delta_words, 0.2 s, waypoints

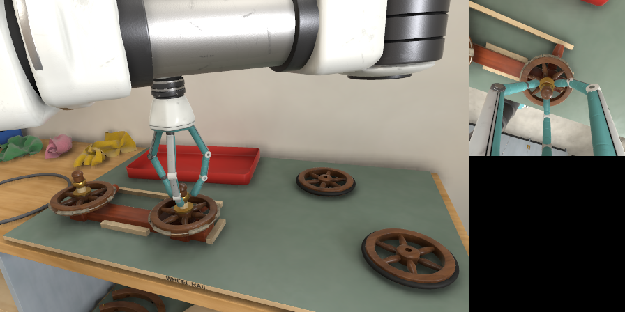R -124 311 563, -1 100 0, 88 1 -48, 37, tips 0 -25 199, 21 13 199, -22 12 199. Base. Camera 415, -2 38 92, 100 6 0

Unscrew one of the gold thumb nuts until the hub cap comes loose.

R left 1 cw 34 open 1t500500500i500500500m500500500 B500500500
